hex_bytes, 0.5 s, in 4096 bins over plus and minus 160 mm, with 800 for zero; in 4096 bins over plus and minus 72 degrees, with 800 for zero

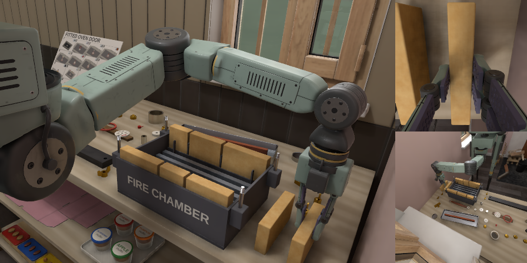R 246 396 475, 0 100 0, 81 0 -58, 25. Base. Camera 463, 2 41 91, 100 -6 0

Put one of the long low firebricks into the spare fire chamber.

802804715800800800FC6800800800
